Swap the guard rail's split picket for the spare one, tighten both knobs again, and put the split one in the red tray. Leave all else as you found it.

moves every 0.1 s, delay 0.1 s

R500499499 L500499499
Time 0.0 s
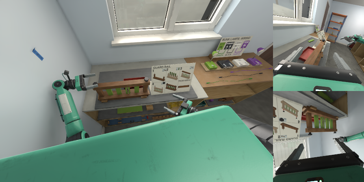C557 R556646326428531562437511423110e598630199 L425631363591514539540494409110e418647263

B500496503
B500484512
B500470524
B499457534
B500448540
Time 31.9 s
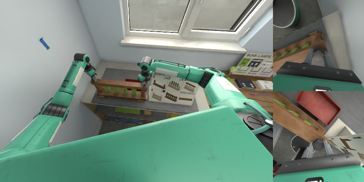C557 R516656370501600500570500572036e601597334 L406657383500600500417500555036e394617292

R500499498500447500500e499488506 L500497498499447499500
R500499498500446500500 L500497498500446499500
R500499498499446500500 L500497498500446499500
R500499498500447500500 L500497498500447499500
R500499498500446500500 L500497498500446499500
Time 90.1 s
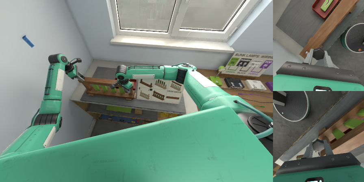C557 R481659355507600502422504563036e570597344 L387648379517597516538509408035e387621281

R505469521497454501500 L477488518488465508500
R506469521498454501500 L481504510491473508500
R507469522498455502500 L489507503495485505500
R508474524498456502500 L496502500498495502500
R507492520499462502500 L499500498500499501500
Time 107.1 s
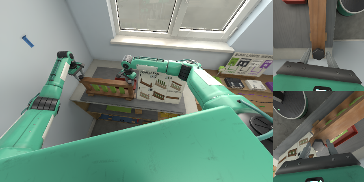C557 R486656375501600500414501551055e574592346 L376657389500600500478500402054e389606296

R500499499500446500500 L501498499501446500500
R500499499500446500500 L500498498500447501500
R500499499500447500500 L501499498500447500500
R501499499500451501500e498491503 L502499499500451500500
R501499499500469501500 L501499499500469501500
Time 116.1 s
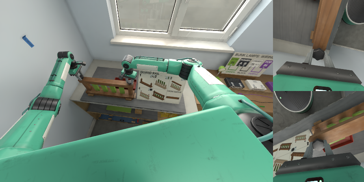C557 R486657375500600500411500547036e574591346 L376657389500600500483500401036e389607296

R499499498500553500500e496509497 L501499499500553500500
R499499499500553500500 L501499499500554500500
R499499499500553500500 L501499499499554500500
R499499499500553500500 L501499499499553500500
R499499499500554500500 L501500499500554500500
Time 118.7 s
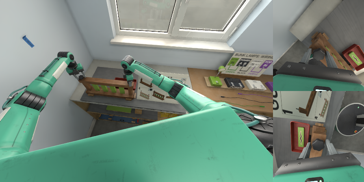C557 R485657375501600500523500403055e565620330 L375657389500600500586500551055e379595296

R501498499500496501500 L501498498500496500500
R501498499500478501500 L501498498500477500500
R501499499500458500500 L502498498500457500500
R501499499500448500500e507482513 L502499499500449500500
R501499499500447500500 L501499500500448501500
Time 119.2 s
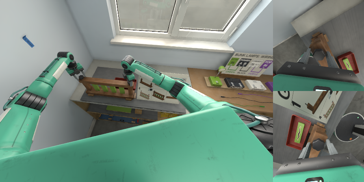C557 R485657375500600500545500410055e567618332 L375657389501600500571500570055e379596295

R501499500500447500500 L501499499500447501500e506501505
R501499499500447500500 L502499498500446500500
R501498499500446500500 L501498498500445500500
R501498499500447500500 L501498498500447500500
R501499499500447500500e503483510 L501498499500447500500
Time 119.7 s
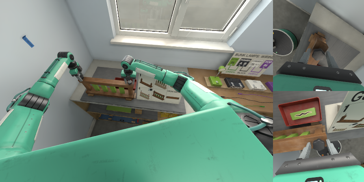C557 R485657375501600500600499500055e571609337 L376658389500600500470500595055e381598295

R501499499499447500500 L501499499500447500500
R501499500499447500500 L502499499500447500500
R501499500500447501500 L501499499500447501500
R501499499500447500500 L501498499500447501500e507501505
R501499499500447500500 L501498498500446500500
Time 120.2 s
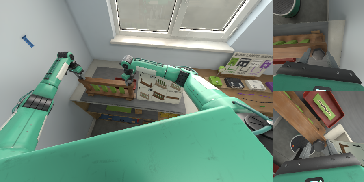C557 R486657375500600500554500584055e573601341 L376657389500600500403500526055e384602295

R500499498500447500500 L501498498500447500500
R500499499500446500500e500486506 L501499498500446500500
R501499499500446500500 L502499499500446500500
R502498500500447501500 L501499499500446500500
R501499499500447500500 L501499499500447500500
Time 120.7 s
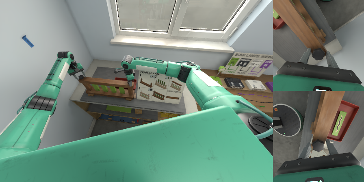C557 R485657375501600500457500590055e573594345 L376657389500600500427500432055e386604296

R501499499500446500500 L501499498500447500500
R501499498500447500500e498488505 L501498498500447501500e507501504
R501499499500447500500 L501498499500446501500
R500499499500447501500 L501498499500447500500
R501499499500446501500 L501499498500447500500
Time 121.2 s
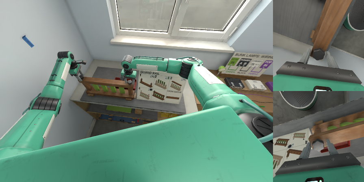C557 R486657375501600500403501523055e573589347 L376657389500600500508500400055e390607296

R501498499500446500500 L501499499500447501500
R501499499500450500500e496491503 L501499499500450501500
R500499499500469500500 L501499498500469500500
R501499499 L501498498501489500500
hold
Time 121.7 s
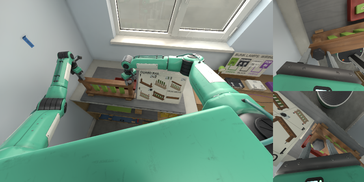C557 R485657375501600500426500433055e573585348 L376658389501600500587499450055e395610297

hold
L501499499
R501499499500500500460 L501499499500500500460
R500499499500500500460 L501499499500500500460
R500499499500500500460 L501499498500500500460
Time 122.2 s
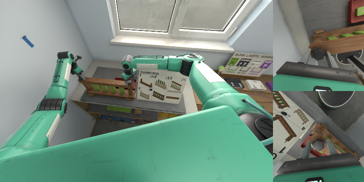C557 R486657375501600500427500432045e573585348 L376658389501600500588500452043e395610297

R500499499500500501464 L501499498500500500464
hold
hold
R500499499500512500500 L501499499500512500500
R500499499500533500500 L501499499500534500500
R500499499500548500500 L501499498500549500500
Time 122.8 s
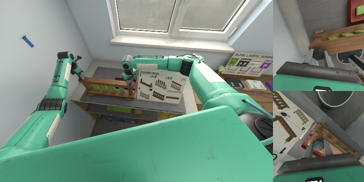C557 R486657375501600500423500437036e573585348 L376658389501600500584500446036e394610297

R500499499500553500500 L500499498500552500500e491491502
R500499499500554500500e498508498 L500499499500553500500
R500499498500553500500 L500499499500553500500
R500499498500553500500 L500499499500553500500
R500499498500554500500 L500499499500553500500
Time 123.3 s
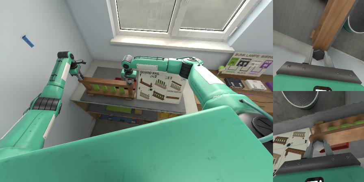C557 R486657375500600500404500527036e574589346 L376657389500600500503500400036e389607296

R499499498500553500500 L500499499500553500500
R499499499500554500500e496509497 L500499499500554500500
R499499499500554500500 L500499499500554500500
R499499499500554500500 L501499499500553500500
R499499499500554500500 L501499499500553500500
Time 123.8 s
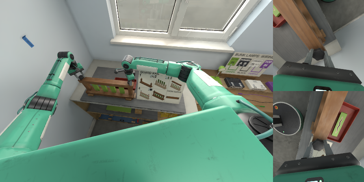C557 R486657375500600500472500596036e574595344 L376657389500600500417500444036e386604296

R499499499500554500500 L501499499500554500500e496489504
R499499499500554500500 L501500499500554499500
R499499499500553500500 L501500499500553499500
R499499499500554500500e493512495 L501500499500554499500
R499499499500554500500 L501500499500554499500
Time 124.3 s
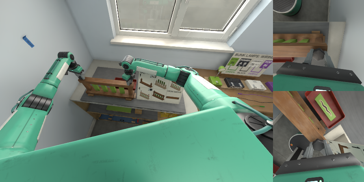C557 R486657375500600500565500576036e573603341 L376657389500600500408500539036e382600296

R499499499500553500500 L501500499500553499500
R499499499500553500500 L501500499500553499500
R500499499500554500500e492513493 L501500499500554499500
R500499499500554500500 L501500499500554499500
R500499499500554500500 L501500498499553500500
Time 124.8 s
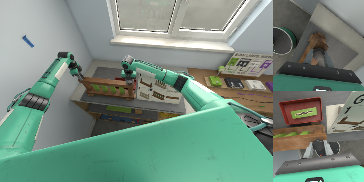C557 R486657375500600500599500485036e571610337 L375657389500600500485500599036e380598295

R500499499500554500500e490514491 L501500498499553500500
R500500499500553500500 L501500498499554500500
R500500499500554500500 L501500498499555500500
R500500499500542500500 L501500498499543500500
R500500499500519500500 L500500498500521500500
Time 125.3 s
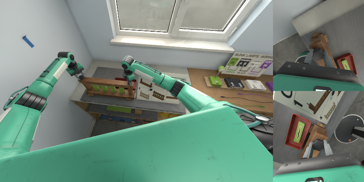C557 R485658375501600500539500408036e566619331 L376658389500600500574500567036e379595296

L501500498500508500500
hold
R501500499500500500500
R501500499500508501500e499500501
R500500499500521501500
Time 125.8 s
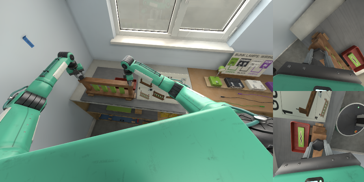C557 R485658375501600500521500402036e565620330 L375658389500600500584500554036e379595296

R500500499500529500500
R500500499500532500500
R500500498500526501500
R500500498500513501500
hold
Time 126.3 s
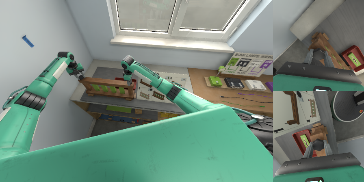C557 R485657375501600500474500404036e562624326 L376657389500600500584500554036e379595296

L500500498500503500500
hold
hold
R500499499500500500519
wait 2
R501499499
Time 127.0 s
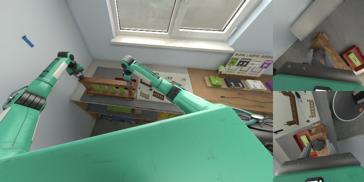C557 R485657375501600500473500404052e562624326 L375657389500600500585500553036e379595296

R501499499500487501500
R501499499500466501500e509487511
R501499499500452500500
R501499499500447500500
R500499499500446500500
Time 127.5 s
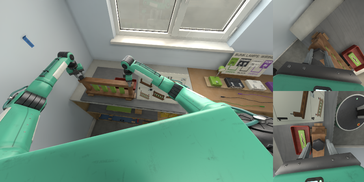C557 R485658374500600500515500401055e565620330 L375657389500600500585500553036e379595296

R501499500500447500500e508482513
R501499499500447500500
R501499499500447500500
R500499499499447500500
R501499499499447500500e504483511
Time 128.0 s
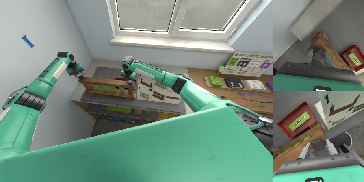C557 R485658374500600501592500460055e570612336 L375657389500600500585500553036e378595295

R501499499500446501500
R501499499500446500500
R500499499500448500500
R500498499500448500500
R501498499500446500500e501484508
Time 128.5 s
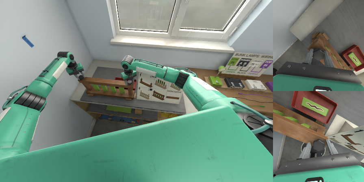C557 R485657374500600500583500556055e572604340 L375657389500600500585500553036e378595295

R501499499500446500500
R500499500500446500500
R500500499500447500500
R500499499500448500500
R501499499500447500500
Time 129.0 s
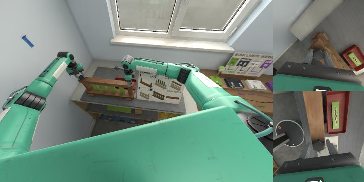C557 R485657375500600500497500600055e573597343 L375657389500600500585500553036e378595295

R501499499500447500500e499488505
R501499499500446500500
R500498499500447500500
R500499499500447500500
R500499499500446501500e498489504
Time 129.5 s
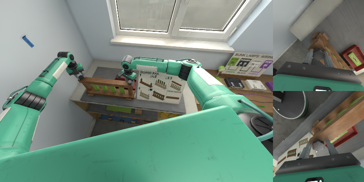C557 R485658374501600500414501551055e573591346 L375657389500600500585500553036e378595295

R501499499500447500500
R501499499500460500500
R500499498500481500500
R501499499500495500500
hold
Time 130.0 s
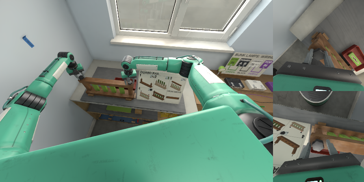C557 R485658374501600500403500476055e573587347 L375658389500600500585500552036e378595295

hold
R500499499500500500460
R500499499500500500460
R500499498500500500460
R500499498500500501464
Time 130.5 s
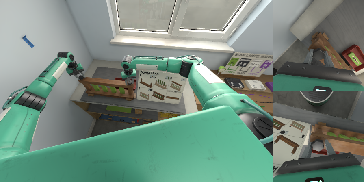C557 R486658375501600500403501475036e573587347 L375658389500600500585500552036e378595295

R500499498500504501500
R500499498500523500500
R500499498500543501500
R500499498500553500500e498508498
R499499498501550500500
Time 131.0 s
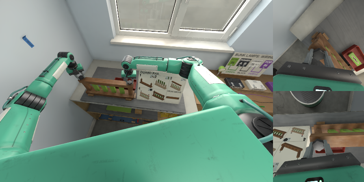C557 R486658374501600500400501508036e573589346 L375658389500600500585500552036e378595295

R499499498501533500500
hold
hold
hold
R499499499500517501500 L501500498500510500500
